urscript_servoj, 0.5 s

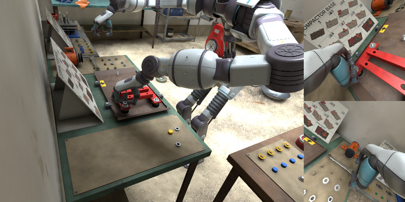R joints 42 79 -18 116 63 -60 28, 646 -462 178, 0 0 -100, 100 9 0, 23, tips 24 28 133, 25 88 135, 9 54 93. L joints 107 54 -103 111 50 -44 47, 705 159 55, 0 0 -100, -88 47 0, 5, tips 24 -39 133, 27 -74 135, 8 -55 81. Torso joints 453. Base. Camera 979 856 608, -42 -70 -57, -89 44 12
servoj([0.7342, 1.3742, -0.3161, 2.0310, 1.0954, -1.0439, 0.4900]) # right
rq_move(206) # right
set_thumb([0.024, 0.028, 0.133]) # right
set_index([0.025, 0.088, 0.135]) # right
set_middle([0.009, 0.054, 0.093]) # right
servoj([1.8594, 0.9436, -1.7979, 1.9442, 0.8648, -0.7632, 0.8163]) # left
rq_move(244) # left
set_thumb([0.024, -0.039, 0.133]) # left
set_index([0.027, -0.074, 0.135]) # left
set_middle([0.008, -0.055, 0.081]) # left
set_torso([0.453])
set_base([0.000, 0.000, 0.0000])

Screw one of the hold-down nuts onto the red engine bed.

set_index([0.025, 0.089, 0.135]) # right
set_middle([0.009, 0.054, 0.092]) # right
servoj([1.8537, 0.9429, -1.7973, 1.9424, 0.8580, -0.7611, 0.8188]) # left
rq_move(237) # left
set_thumb([0.024, -0.037, 0.133]) # left
set_index([0.027, -0.076, 0.135]) # left
set_middle([0.008, -0.054, 0.081]) # left
